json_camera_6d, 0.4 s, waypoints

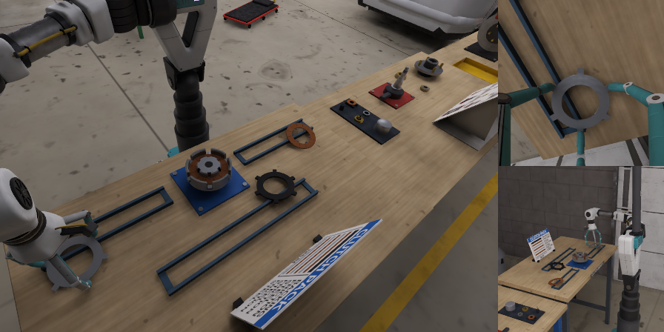R -383 205 575, -17 54 83, -33 76 -56, 114, tips 0 -63 200, 54 31 199, -57 32 199. Base. Camera 621, 8 -65 -76
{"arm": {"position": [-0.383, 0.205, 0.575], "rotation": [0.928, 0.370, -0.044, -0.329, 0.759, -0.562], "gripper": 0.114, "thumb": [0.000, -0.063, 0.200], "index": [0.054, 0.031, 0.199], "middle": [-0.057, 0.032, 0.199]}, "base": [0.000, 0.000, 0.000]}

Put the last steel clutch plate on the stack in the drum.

{"arm": {"position": [-0.376, 0.185, 0.559], "rotation": [0.930, 0.365, -0.046, -0.327, 0.762, -0.559], "gripper": 0.099, "thumb": [0.000, -0.047, 0.199], "index": [0.031, 0.018, 0.199], "middle": [-0.031, 0.018, 0.198]}, "base": [0.000, 0.000, 0.000]}
